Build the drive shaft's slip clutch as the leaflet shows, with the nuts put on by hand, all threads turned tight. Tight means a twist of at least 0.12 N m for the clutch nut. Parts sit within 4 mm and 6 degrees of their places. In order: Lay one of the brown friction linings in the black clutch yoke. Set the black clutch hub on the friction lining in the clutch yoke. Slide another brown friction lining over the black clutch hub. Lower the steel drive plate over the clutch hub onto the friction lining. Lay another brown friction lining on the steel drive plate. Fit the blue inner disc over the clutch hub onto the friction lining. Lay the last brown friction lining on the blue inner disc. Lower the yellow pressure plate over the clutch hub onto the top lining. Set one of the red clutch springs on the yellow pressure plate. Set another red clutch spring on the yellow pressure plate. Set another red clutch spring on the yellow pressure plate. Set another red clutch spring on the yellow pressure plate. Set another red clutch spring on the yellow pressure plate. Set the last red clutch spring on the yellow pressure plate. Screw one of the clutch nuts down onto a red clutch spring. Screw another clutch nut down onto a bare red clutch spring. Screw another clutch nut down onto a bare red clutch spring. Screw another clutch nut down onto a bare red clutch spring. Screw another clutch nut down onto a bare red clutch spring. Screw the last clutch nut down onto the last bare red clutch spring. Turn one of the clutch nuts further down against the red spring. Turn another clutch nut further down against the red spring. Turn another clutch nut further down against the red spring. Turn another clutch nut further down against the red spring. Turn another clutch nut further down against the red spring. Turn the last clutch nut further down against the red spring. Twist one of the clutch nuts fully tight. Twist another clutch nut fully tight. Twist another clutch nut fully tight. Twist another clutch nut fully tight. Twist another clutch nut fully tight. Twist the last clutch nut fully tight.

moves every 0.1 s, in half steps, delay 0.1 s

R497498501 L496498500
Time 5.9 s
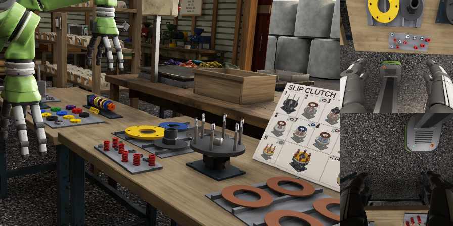C513 R421566450500600500437500578126t518426647i518574647m482574647r482426647e347526453 L447531558500600500563500422126t518574647i518426647m482426647r482574647e372481544

R497504501 L496504500
R497518501e502520501 L496518500e500518500
R497534501e503536499 L496534500e500536500
R497544501e500546500 L496544500e500542500
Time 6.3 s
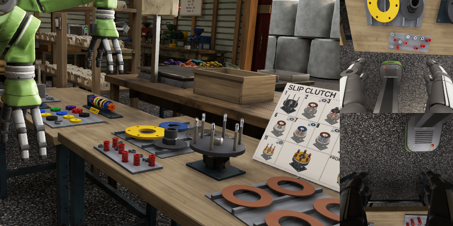C513 R421570450500600500437500578126t518426647i518574647m482574647r482426647e347530453 L447536558500600500563500422126t518574647i518426647m482426647r482574647e372485544

R497544501e500544500 L497542501e500540500
R498536499e503540499 L497536501e502538501
R497520498e503526499 L496518500e502524501
R496504500
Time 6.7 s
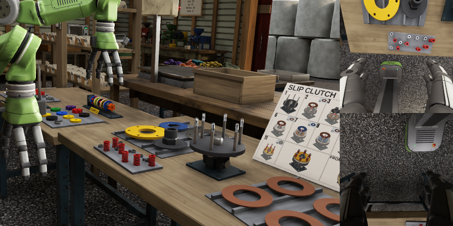C513 R421578450500600500437500578126t518426647i518574647m482574647r482426647e347539453 L447543558499600500563500422126t518574647i518426647m482426647r482574647e372493544

hold
hold
hold
R503500499 L496500502500498500500
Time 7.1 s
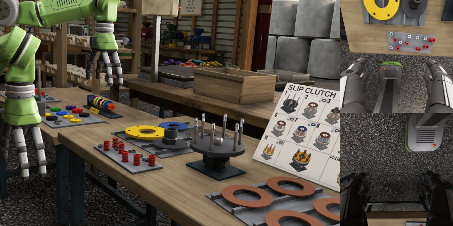C513 R421577450500600500437500578126t518426647i518574647m482574647r482426647e347538453 L447543558500600500563500422126t518574647i518426647m482426647r482574647e372493544

R516500493 L491502508500490500500
R530498483 L483504513500480500500
R548498472 L476504521500472500500
R563498467 L472506525500466500500
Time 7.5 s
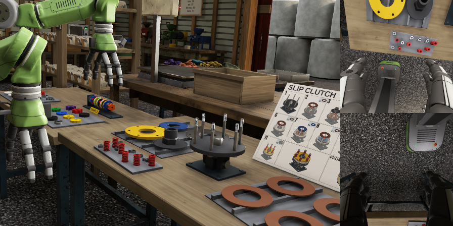C513 R428578446499600500437499578126t518426647i518574647m482574647r482426647e355538452 L444544561500600500573500432126t518574647i518426647m482426647r482574647e370496545

R569498463 L471508527500464500500
R566496464499500497500 L469508526500462500500
R552496470 L469506526500462500500
R537496480 L471506527500464500500
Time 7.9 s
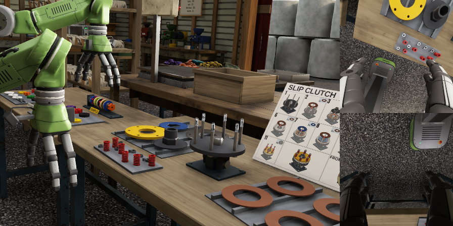C513 R442578439500600501437499578126t518426647i518574647m482574647r482426647e369538450 L438546566500600500589500455126t518574647i518426647m482426647r482574647e366503548

R518498489 L471506527500464500500
L469506526500464500500
L469506526500464500500
L471506527500464500500
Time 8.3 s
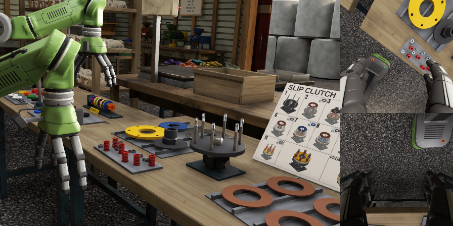C513 R445578438500600500437500578126t518426647i518574647m482574647r482426647e372538450 L433548572501600500598499481126t518574647i518426647m482426647r482574647e362507550

L471508527500462500500
L472508525499462502500
L472506525499464502500
L472506525500464500500
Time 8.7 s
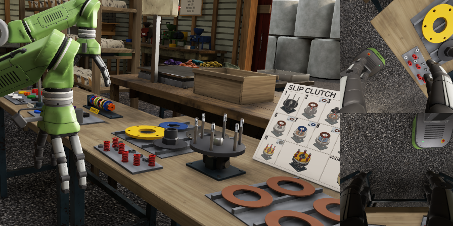C513 R445578438500600500437500578126t518426647i518574647m482574647r482426647e372538450 L427549578500600500600500509126t518574647i518426647m482426647r482574647e358511553

L471506527500464500500
Re502502501 L469506526500464500500e482506511
L472506525500464500500
L471508527500464500500
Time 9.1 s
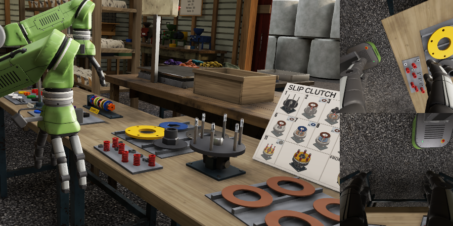C513 R445577438500600500437500578126t518426647i518574647m482574647r482426647e372538450 L422551583501600500593500536126t518574647i518426647m482426647r482574647e354513555

L472508525500464500500
L472506525500464500500
L474506522500470500500
L479504516500478500500
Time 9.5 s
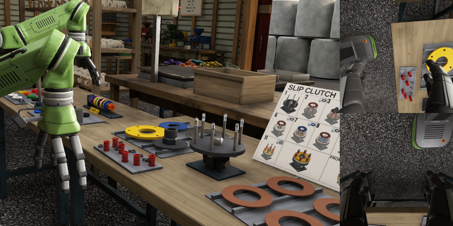C513 R445578438500600500437500578126t518426647i518574647m482574647r482426647e372538450 L416553589501600500581499558126t518574647i518426647m482426647r482574647e350516557

L488500509500486500500
hold
hold
hold
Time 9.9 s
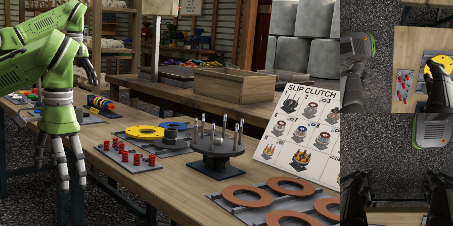C513 R445578438500600500437500578126t518426647i518574647m482574647r482426647e372538450 L415553590501600500577499564126t518574647i518426647m482426647r482574647e350517557

hold
hold
R495496501 L494498499
hold
hold
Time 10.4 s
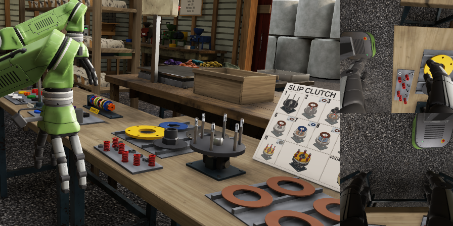C513 R445577438500600500437500578126t518426647i518574647m482574647r482426647e371538450 L415553590501600500577500563126t518574647i518426647m482426647r482574647e349517557

hold
hold
B504498500
B511494500
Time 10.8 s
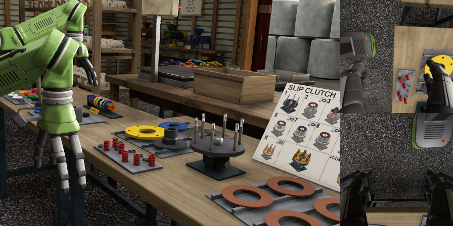C513 R445577438500600500437500578126t518426647i518574647m482574647r482426647e372538450 L415553590501600500577499563126t518574647i518426647m482426647r482574647e350517557

B518490500
B526486500
B533482500
B539479500
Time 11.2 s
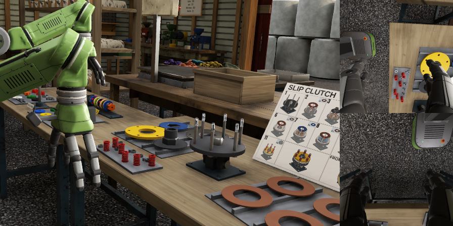C513 R456577440501600500437500578126t518426647i518574647m482574647r482426647e384538452 L426553592501600500577499563126t518574647i518426647m482426647r482574647e362517560

R503502499 B543476500
B548474500
B551472500
B553471500
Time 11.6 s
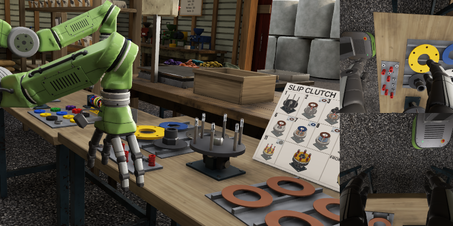C513 R480577444500600500437500578126t518426647i518574647m482574647r482426647e407538456 L450553596501600500577499563126t518574647i518426647m482426647r482574647e385517564

B555470500
L497498501 B555470500
B554471500
L496498500 B551472500
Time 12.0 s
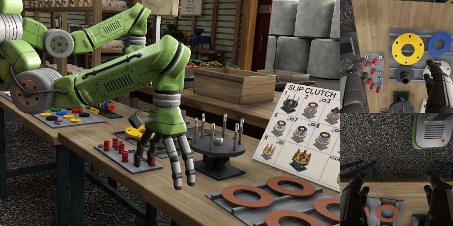C513 R507578449500600500437500578126t518426647i518574647m482574647r482426647e433538461 L477553601501600500577500563126t518574647i518426647m482426647r482574647e411517569

L494496499500500500500 B548474500
B544476500
L494496499 B539479499
B533482499
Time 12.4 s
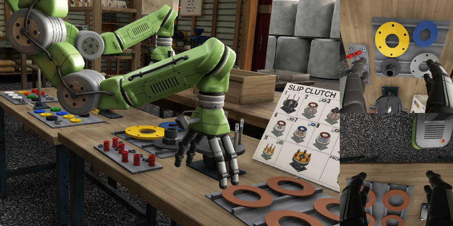C513 R528578453500600500437500578126t518426647i518574647m482574647r482426647e455538465 L499553605500600500577500563126t518574647i518426647m482426647r482574647e433517572

B527485500
B520489501
B512493500
B505497500
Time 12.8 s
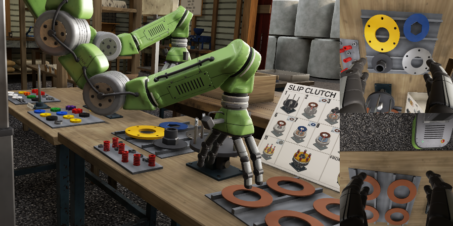C513 R539578455500600500437500578126t518426647i518574647m482574647r482426647e465538467 L510553607500600500577500563126t518574647i518426647m482426647r482574647e443517574

hold
hold
hold
hold
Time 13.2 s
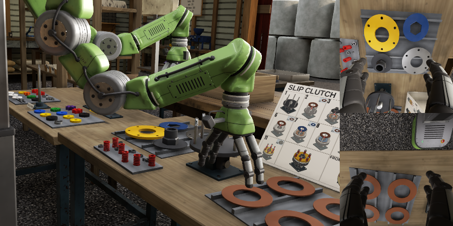C513 R538577455501600500437500578126t518426647i518574647m482574647r482426647e465538467 L508553607501600500577499563126t518574647i518426647m482426647r482574647e444517574

hold
hold
hold
hold
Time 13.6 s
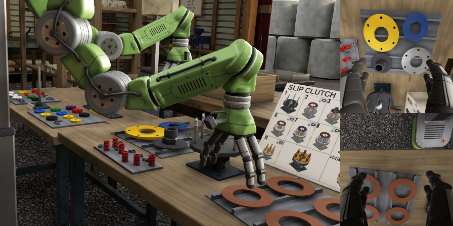C513 R539578455500600500437500578126t518426647i518574647m482574647r482426647e466538467 L509553607500600500577500563126t518574647i518426647m482426647r482574647e444517574

hold
R518502492
R545508482
R568512474
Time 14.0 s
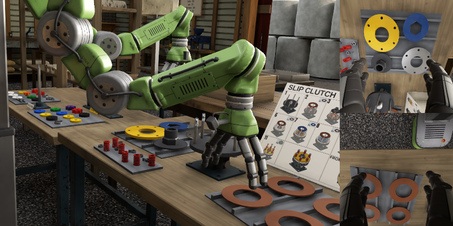C513 R543578453500600500437500578126t518426647i518574647m482574647r482426647e471538466 L509553607501600500577500563126t518574647i518426647m482426647r482574647e444517574

R581514468
R587514464
R587514464
R584512465
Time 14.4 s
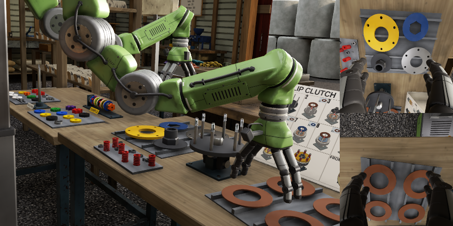C513 R562582446499600500437499578126t518426647i518574647m482574647r482426647e488534462 L509553607500600500577500563126t518574647i518426647m482426647r482574647e444517574

R581512468499502497500
R559518476
R536524486
R515516495
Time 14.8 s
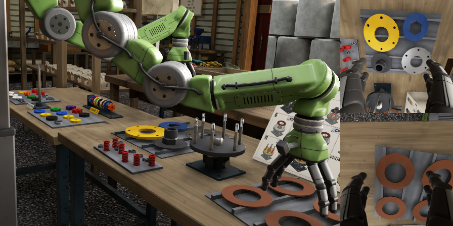C513 R576587441499600500438499578126t518426647i518574647m482574647r482426647e501529458 L509553607500600500577500563126t518574647i518426647m482426647r482574647e444517574

R501504498
R496498500
hold
hold
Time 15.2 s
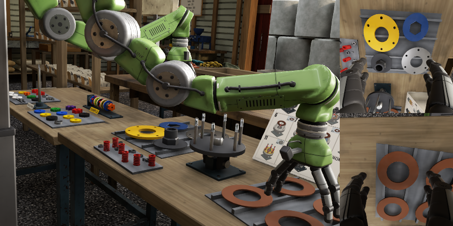C513 R577587441500600500438500578126t518426647i518574647m482574647r482426647e501529458 L509553607500600500577500563126t518574647i518426647m482426647r482574647e444517574

hold
R494518503
R489538503
R489548503
R492546502
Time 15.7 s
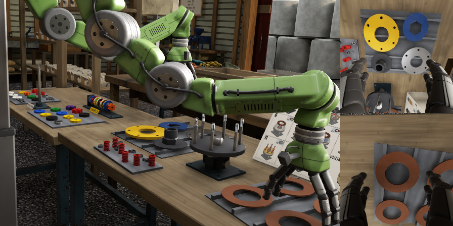C513 R576593441500600500438500578126t518426647i518574647m482574647r482426647e500531458 L509553607500600500577500563126t518574647i518426647m482426647r482574647e444517574

R495536501
R497522501
R497510501
hold
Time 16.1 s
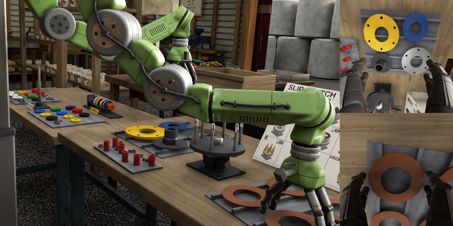C513 R575601442500600500438500578126t518426647i518574647m482574647r482426647e500531458 L509553607500600500577500563126t518574647i518426647m482426647r482574647e444517574

hold
hold
Rt500505500i500495500m500495500r500505500
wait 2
Rt500501501i500498501m500498501r500502501
Rt500506502i500490503m500490503r500510503
Rt500511504i500482505m500482505r500518505
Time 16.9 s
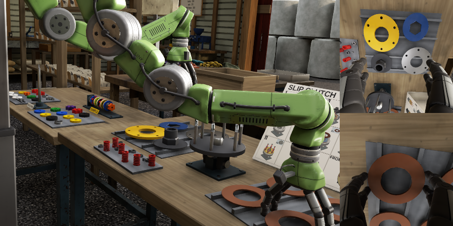C513 R575601442500600500438500578123t518430647i518570647m482570647r482430647e500531458 L509553607500600500577500563126t518574647i518426647m482426647r482574647e444517574

Rt500512503i500481504m500481504r500519504
Rm500483504
Ri500483504
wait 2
R496474502500498500500
R494448510
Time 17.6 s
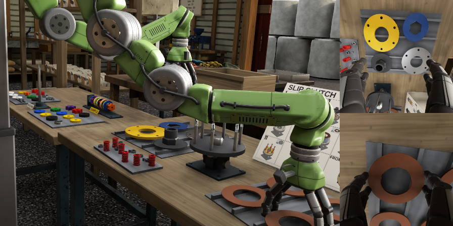C513 R575600442500600500438500578120t519432648i518568648m482568648r482432648e499531458 L509553607500600500577500563126t518574647i518426647m482426647r482574647e444517574

R485434535500494500500
R473432560500490500500
R468434576500488500500
R468440581499486502500
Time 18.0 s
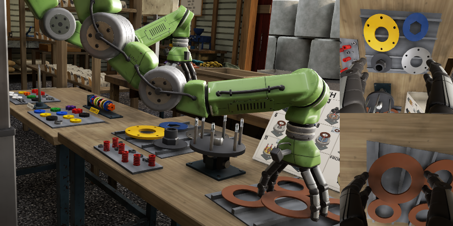C513 R572587450501600500434501575120t519432648i518568648m482568648r482432648e494533463 L509553607500600500577500563126t518574647i518426647m482426647r482574647e444517574

R468442581501486503500
R470442582502486501500
R470442582502486501500
R468442581501486503500
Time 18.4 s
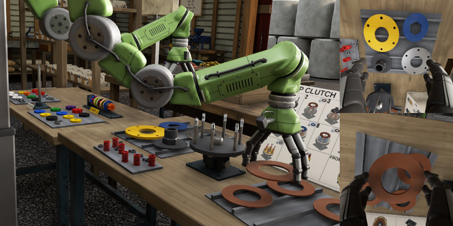C513 R565574468501600500426501567120t519432648i518568648m482568648r482432648e489532470 L509553607500600500577500563126t518574647i518426647m482426647r482574647e444517574

R467442582501486503500
R466446584502486501500
R465454586502486501500
R463462589499486502500
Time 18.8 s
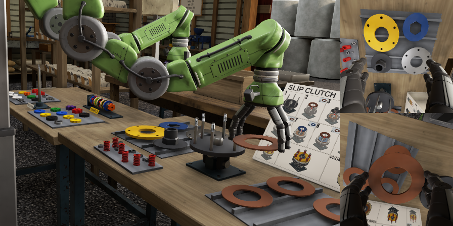C513 R558563485501600500420501560120t519432648i518568648m482568648r482432648e485527476 L509553607500600500577500563126t518574647i518426647m482426647r482574647e444517574

R463474594499484502500
R462486596502484501500
R462494596502484501500
R460496595502484501500
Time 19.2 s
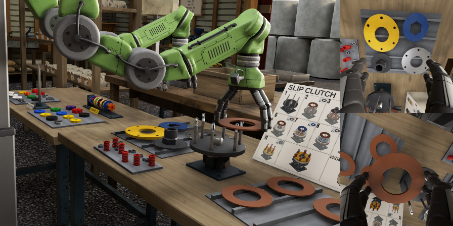C513 R550559506500600499413500550120t519432648i518568648m482568648r482432648e482524482 L509553607500600500577500563126t518574647i518426647m482426647r482574647e444517574

R463496594502484501500
R464498592502484501500
R468498576502486501500
R476498555501490498500
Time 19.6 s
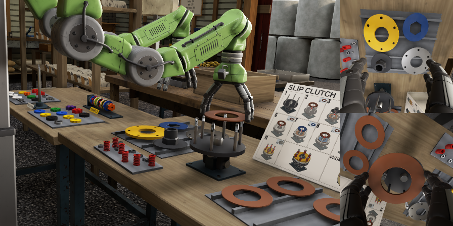C513 R542559526500600499408500539120t519432648i518568648m482568648r482432648e481523489 L509553607500600500577500563126t518574647i518426647m482426647r482574647e444517574

R485498531
hold
R498496499502500501500
hold
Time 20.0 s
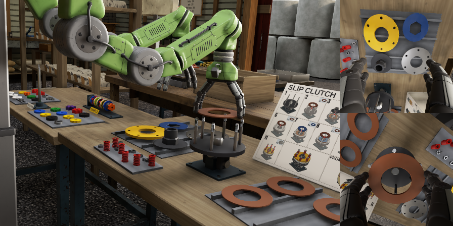C513 R540558532500600499407501536120t519432648i518568648m482568648r482432648e481524490 L509553607500600500577500563126t518574647i518426647m482426647r482574647e444517574

hold
hold
R501506498500502500500
R503514499
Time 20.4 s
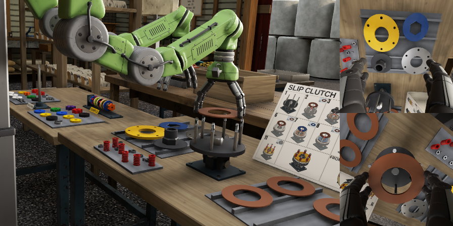C513 R540558531500600500407500536120t519432648i518568648m482568648r482432648e481524490 L509553607500600500577500563126t518574647i518426647m482426647r482574647e444517574

R503522499500502500500e503510502
R500526500e498506499
R498536499e493512496
R497546498
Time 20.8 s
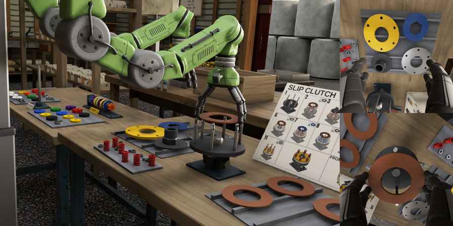C513 R541564532499600500407500537120t519432648i518568648m482568648r482432648e480526490 L509553607500600500577500563126t518574647i518426647m482426647r482574647e444517574

R497554498
R498552499
R497548501
R498542499
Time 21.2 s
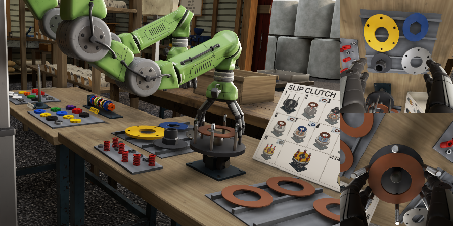C513 R541576531499600500407500538120t519432648i518568648m482568648r482432648e479532489 L509553607500600500577500563126t518574647i518426647m482426647r482574647e444517574

R498530499
R497518498t499510502i501483503m501482503r501519504
R496508500
hold
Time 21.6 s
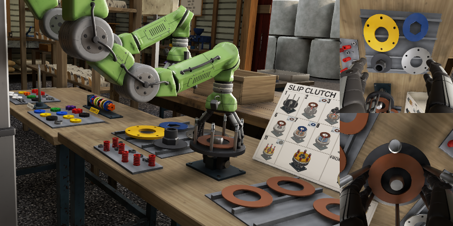C513 R541582531499600500407500538120t519432648i518568648m482568648r482432648e478534489 L509553607500600500577500563126t518574647i518426647m482426647r482574647e444517574

hold
Rt499508502i501488503m501488503r501514503 L475498516
Rt500503500i500496501m500496501r500505501 L451498534
R497494498t500499500i500501500m500501500r500499500 L430498550
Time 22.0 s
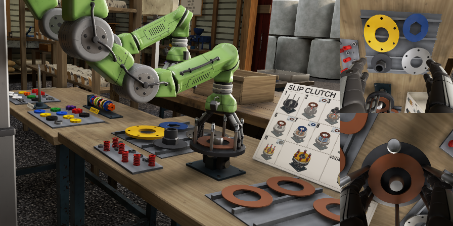C513 R541582532500600500407500538120t518431648i518568648m482568648r482432648e478534489 L506553609500600500577500563126t518574647i518426647m482426647r482574647e441518575

R497488498t500499500i500501500m500501500r500499500 L417498561
R497468501t500498500i500502500m500502500r500498500 L412500565
R497444501t500498501 L412500565
R498418499t500497500i500501500m500502500r500499500 L413498563
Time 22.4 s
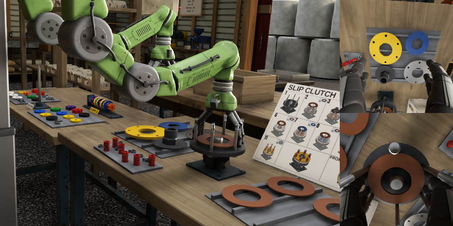C513 R541578532500600500407500538125t518429647i518570647m482570647r482429647e479532489 L489553623501600500577499563126t518574647i518426647m482426647r482574647e430519579

R496404502i500502500m500502500r500498500 L415498560501502503500
R483410518500506500500i500502500m500502500 L430498550
R469426538500512500500t500499499i500502499 L446500538
R453460558499518502500m500501499r500499499 L469500522
